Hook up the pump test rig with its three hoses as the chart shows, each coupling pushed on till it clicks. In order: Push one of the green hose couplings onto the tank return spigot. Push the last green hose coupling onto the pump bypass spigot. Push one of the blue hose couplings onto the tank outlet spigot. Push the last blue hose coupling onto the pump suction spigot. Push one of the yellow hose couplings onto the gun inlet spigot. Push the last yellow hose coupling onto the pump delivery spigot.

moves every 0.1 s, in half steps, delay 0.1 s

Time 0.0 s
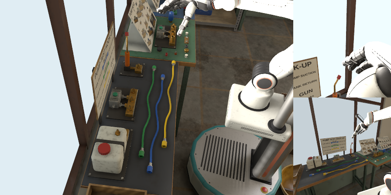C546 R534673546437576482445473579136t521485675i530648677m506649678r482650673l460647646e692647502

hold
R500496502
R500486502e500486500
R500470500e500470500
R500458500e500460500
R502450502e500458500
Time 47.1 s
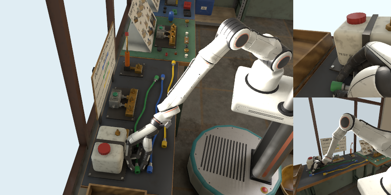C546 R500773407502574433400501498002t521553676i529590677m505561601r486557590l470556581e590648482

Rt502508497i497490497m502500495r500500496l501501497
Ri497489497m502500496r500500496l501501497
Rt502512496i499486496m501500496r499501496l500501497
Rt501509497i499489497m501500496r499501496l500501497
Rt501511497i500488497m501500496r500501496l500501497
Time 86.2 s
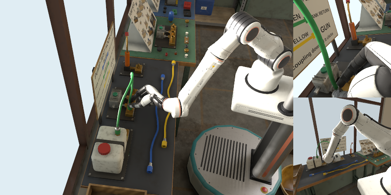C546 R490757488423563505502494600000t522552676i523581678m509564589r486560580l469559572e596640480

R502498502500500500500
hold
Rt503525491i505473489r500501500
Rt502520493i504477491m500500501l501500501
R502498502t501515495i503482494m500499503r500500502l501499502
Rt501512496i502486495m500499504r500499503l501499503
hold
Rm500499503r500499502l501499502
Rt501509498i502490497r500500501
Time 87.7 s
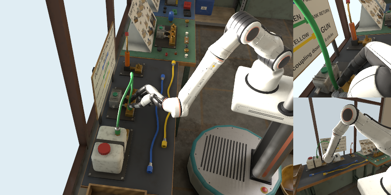C546 R490757488422563505502494600005t522548676i522585679m509563593r486559582l469558575e596640480

Rt500490500i499512499m500497505r500499503l500499502
Rt499492500m500498506l500499502
Ri499504500m500498506r500499503l501497505
Ri500499500m499500503
Rm499500503r500500503l501498504
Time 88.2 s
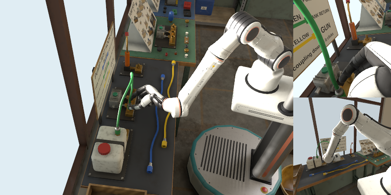C546 R490757488422563505502494600018t522539676i521596678m510560600r486558587l469555580e596640480

R504498501m500500503r500500503l501500503
R506496501m500500503r500500503
R512496499m500501502r500500503l500501502
R522494499m500501502r500500503
R533492499m500501502
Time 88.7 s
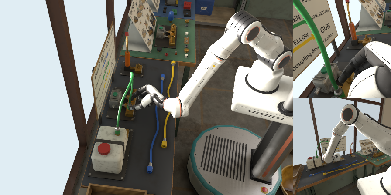C546 R491757487422563505502494600018t522538676i522595678m509560603r486558592l470555584e598638480

R538488498m500501502
R540486498
R531486500
R516492501
R506496501
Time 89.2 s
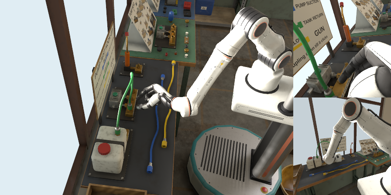C546 R500754487422563505502494600018t522538676i522595678m509561605r486558593l470555584e602634480

hold
hold
R502500500500498500500
R503500497500496500500
R508500490500492498500
R514500481500484498500
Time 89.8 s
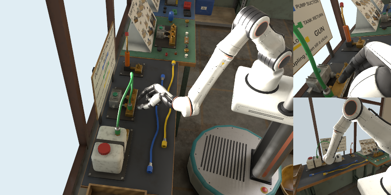C546 R500754486422563503500494600018t522538676i522595678m509561605r486558593l470555584e603633480

R518502470502476498500
R520504461502470498500
R521504457501466496500
R521504455499464496500
R516504452499464496500
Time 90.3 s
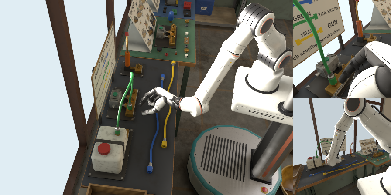C546 R505755475426565485474493596018t522538676i522595678m509561605r486558593l470555584e607629481

R514504452499464496500
R514502450501464496500
R514502452501464496500
R512502450499462496500
R512502448499462496500
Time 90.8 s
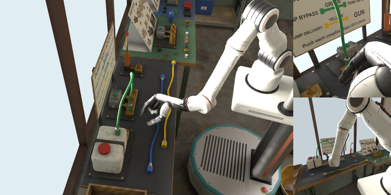C546 R509757458439568460441494580018t522538676i522595678m509561605r486558593l470555584e609627483

R512502450499464496500
R512502450501464494500
R510502449501462494500
R509500447501462496500
R510500449501464496500
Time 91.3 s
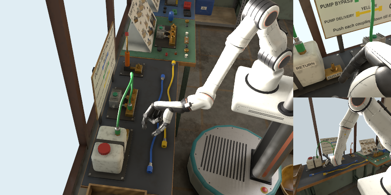C546 R513759444456571445419496559018t522538676i522595678m509561605r486558593l470555584e609626486

R509500447501464496500
R509500447501464496500
R509500447501464496500
R509498447501466496500
R508498449501468496500
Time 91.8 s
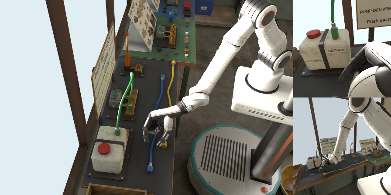C546 R516760428479574436405498530018t522538676i522595678m509561605r486558593l470555584e607627487

R508498460501474496500
R504498472502480498500
R503498485500488500500
R501496494
R502496500498498500500
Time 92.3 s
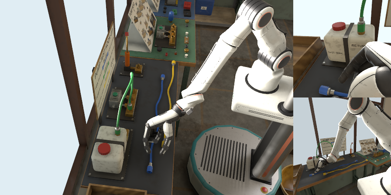C546 R518761420492576435401500512018t522538676i522595678m509561605r486558593l470555584e606628486

hold
hold
hold
R499500496
R496504491t500507499i501493499m500501498r500500499l500500499
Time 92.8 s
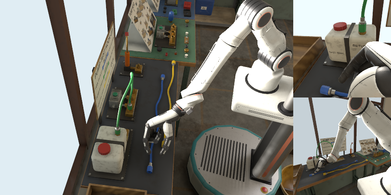C546 R518760419492575434401500512018t522538676i522595678m509561605r486558593l470555584e605628486

R489512478500502500500t500501500i500498500m499501500r500500501l501500500
R483518467t500505499i500495499r499500500
R482526463500502500500t501515496i502485496m500500497r500500497l500501497
R485530468500502500500t500499500i500499500m500500501r500500501l500500501
R491530477t500505499i500495499m500500498r500500499l500500499
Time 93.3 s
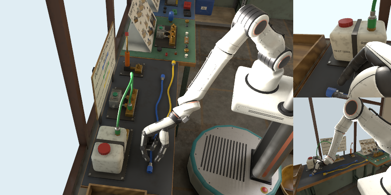C546 R513768410492575435401501513005t522547675i523585676m509562604r486557593l470555584e601635481

R498528488t499491503i498509503m500500502r500500502l500500502
R501524494
R501518496i499507501m500500502
R502510498
R502502500
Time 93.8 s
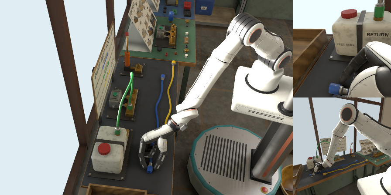C546 R513773408492575435401501513014t521541677i522591678m509562605r486557594l469556585e598640478

hold
hold
Rt500504500i500499500
Rt500506500i500497500
Rm499500500
Rt499505500i500496501
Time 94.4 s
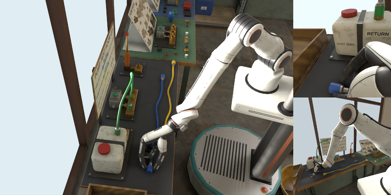C546 R513773408492575435401500513008t522546677i522589678m508562605r486557594l469556585e598640477

Rt499500500i500496500
Rt500505498i500495498
Rt501515495i502486495m501500496r500500496l501500497
Rt501518494l501501496
Rt500513496i501491497m500500495r500500496
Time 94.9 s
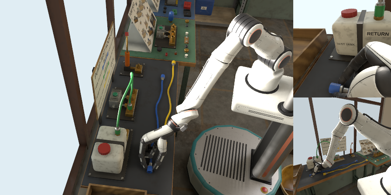C546 R513773408492575435401500513005t522548676i522587678m509562602r486557590l470556582e598640477

Ri501490497m500500495r500500496l501501496
Rt501511497r500500496
Rm500500496r500501496l501501497
Rm500500496r500501496l500501497
hold
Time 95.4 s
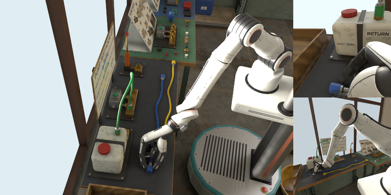C546 R513773408492575435401500513006t522548676i522587678m509563596r486558584l470558577e598640477

Rm500500496r499501496l500501497
R500494502
R500482502m500501496r499501497l500501497
R500470502500500502500
R501462506503494505500m500501498r500502499
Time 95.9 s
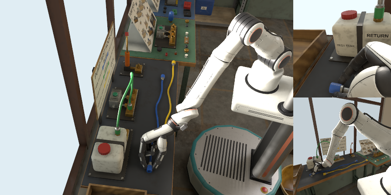C546 R513770409491575435401500513006t522548676i522587678m509564590r486559580l469559572e599638478

R500460510504490511500
R497464517508484517500t501513496i502488496
R494472520510478520500
R492476522511476522500t501515495i502485495
R495478524511476524500t502518494i503483494
